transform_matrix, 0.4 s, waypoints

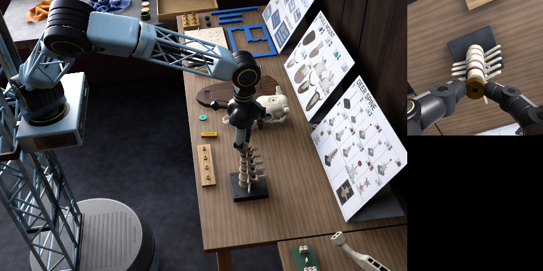R 718 -281 1069, 0 0 -100, 44 90 0, 19, tips 0 -23 175, 30 94 177, 0 20 178, -30 94 176. Base. Camera 536 -1292 2041, 4 74 -67, 99 -12 -8
matrix: -0.897 0.442 -0.004 0.718 0.442 0.897 -0.001 -0.281 0.003 -0.002 -1.000 1.069; gripper: 0.019; thumb: 0.000 -0.023 0.175; index: 0.030 0.094 0.177; middle: 0.000 0.020 0.178; ring: -0.030 0.094 0.176
base: 0.000 0.000 0.000

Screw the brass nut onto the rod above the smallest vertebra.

matrix: -0.325 0.946 -0.004 0.719 0.946 0.325 -0.001 -0.282 0.000 -0.004 -1.000 1.070; gripper: 0.004; thumb: 0.000 -0.015 0.172; middle: 0.000 0.005 0.173
